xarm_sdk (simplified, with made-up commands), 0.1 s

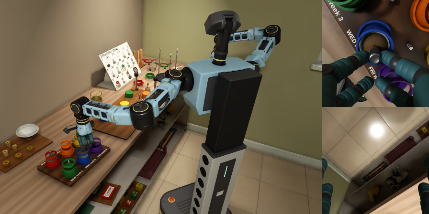R 394 -263 284, 0 0 -100, 0 100 0, 112, tips 19 -66 131, 19 66 131, -19 66 131, -19 -66 131. L 136 659 121, -1 0 -100, 98 17 -1, 10, tips 19 12 131, 19 -14 131, -19 -9 129, -19 7 129. Base. Camera -860 782 927, 76 -40 -51, -43 -90 6
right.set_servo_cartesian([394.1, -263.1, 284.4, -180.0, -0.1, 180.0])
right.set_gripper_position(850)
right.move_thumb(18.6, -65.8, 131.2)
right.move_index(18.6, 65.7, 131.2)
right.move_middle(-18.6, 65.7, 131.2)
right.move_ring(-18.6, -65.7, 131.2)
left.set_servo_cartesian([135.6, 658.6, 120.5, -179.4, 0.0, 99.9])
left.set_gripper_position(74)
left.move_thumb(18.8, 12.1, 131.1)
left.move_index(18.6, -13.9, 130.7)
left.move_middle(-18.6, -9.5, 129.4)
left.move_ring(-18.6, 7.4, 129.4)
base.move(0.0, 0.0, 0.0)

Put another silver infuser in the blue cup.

right.set_servo_cartesian([393.9, -263.3, 284.3, -180.0, 0.0, 180.0])
left.set_servo_cartesian([135.1, 658.0, 104.7, -179.5, -0.1, 99.9])
left.set_gripper_position(0)
left.move_thumb(18.8, 8.1, 129.1)
left.move_index(17.6, -5.9, 127.7)
left.move_middle(-18.6, -7.5, 128.4)
left.move_ring(-18.6, 5.4, 128.4)
base.move(0.0, -0.1, 0.0)
